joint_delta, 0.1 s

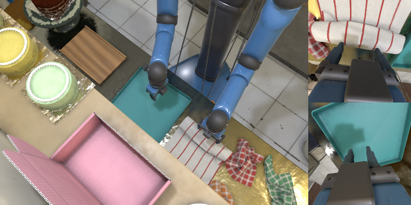R joints -24 2 110 -3 -109 -55, 422 -75 929, 7 -2 -100, 98 -20 7, 40. L joints 1 3 102 0 -104 -11, 451 222 890, 1 0 -100, -17 -98 0, 94. Torso joints 766. Base. Camera 769 198 2078, -25 -22 -94, -53 85 -5

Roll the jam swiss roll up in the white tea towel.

R500503495500501500500 L506491481500527495500 B500500500
